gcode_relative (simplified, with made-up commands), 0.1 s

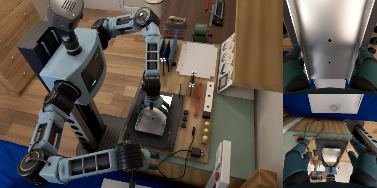R 441 -348 1005, -3 32 -95, -100 -9 0, 100, tips 19 -58 131, 19 58 131, -19 58 131, -19 -58 131. L 414 -50 868, 0 0 -100, 100 0 0, 112, tips 19 75 125, 19 -76 125, -19 -76 125, -19 75 125. Base. Camera 588 -615 1793, -23 56 -79, 96 27 -9

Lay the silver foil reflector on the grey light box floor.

T1 G91 G1 X0.0 Y0.0 Z0.0 A0.0 B0.0 C0.0 S100.1
T2 G91 G1 X0.7 Y-0.6 Z-3.1
